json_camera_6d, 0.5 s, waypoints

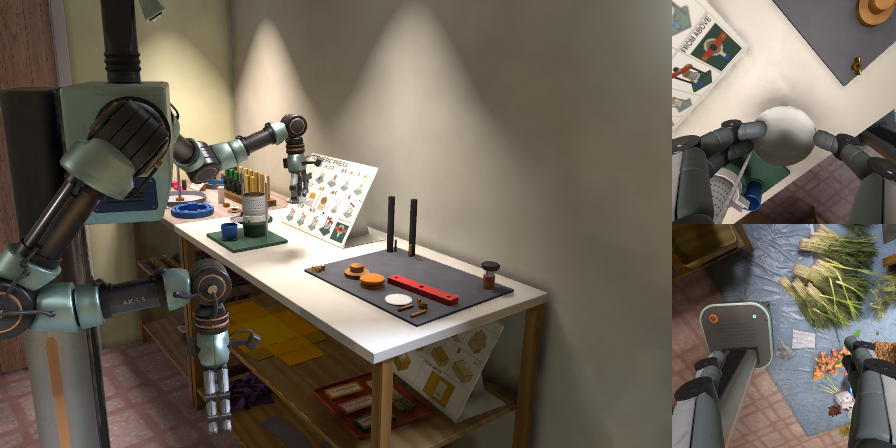R -218 330 1051, 1 98 21, 26 20 -94, 126, tips 0 -75 146, 12 74 147, -12 74 147. L -117 -81 1843, 6 96 26, -18 26 -95, 53, tips 0 39 135, 12 -24 129, -12 -39 133. Base. Camera 1426, 1 -96 -27
{"right": {"position": [-0.218, 0.330, 1.051], "rotation": [0.965, -0.066, 0.254, 0.263, 0.200, -0.944], "gripper": 0.126, "thumb": [0.000, -0.075, 0.146], "index": [0.012, 0.074, 0.147], "middle": [-0.012, 0.074, 0.147]}, "left": {"position": [-0.117, -0.081, 1.843], "rotation": [0.982, -0.014, -0.190, -0.180, 0.263, -0.948], "gripper": 0.053, "thumb": [0.000, 0.039, 0.135], "index": [0.012, -0.024, 0.129], "middle": [-0.012, -0.039, 0.133]}, "base": [0.000, 0.000, 0.000]}

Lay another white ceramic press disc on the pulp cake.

{"right": {"position": [-0.218, 0.330, 1.051], "rotation": [0.965, -0.066, 0.254, 0.262, 0.200, -0.944], "gripper": 0.126, "thumb": [0.000, -0.075, 0.146], "index": [0.012, 0.074, 0.147], "middle": [-0.012, 0.074, 0.147]}, "left": {"position": [-0.218, -0.192, 1.928], "rotation": [0.990, -0.033, -0.138, -0.126, 0.249, -0.960], "gripper": 0.039, "thumb": [0.000, 0.028, 0.131], "index": [0.012, -0.024, 0.129], "middle": [-0.012, -0.024, 0.129]}, "base": [0.000, 0.000, 0.000]}
